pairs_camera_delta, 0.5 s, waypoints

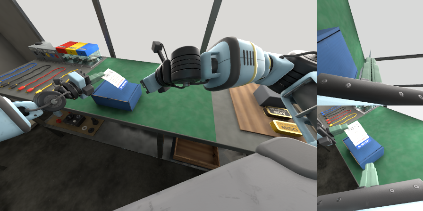R -53 -85 425, -56 3 83, 68 -56 48, 0. L -266 -140 490, 47 -60 65, 36 -54 -76, 0. Base. Camera 1225, 0 -66 -75

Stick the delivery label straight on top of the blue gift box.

R: position x=-41 y=-12 z=+6 rotation rx=-0.2 ry=+4.0 rz=+4.2 | L: position x=+0 y=-1 z=-1 grip=-1 | base forward=+0 left=+0 turn_left=+0.0
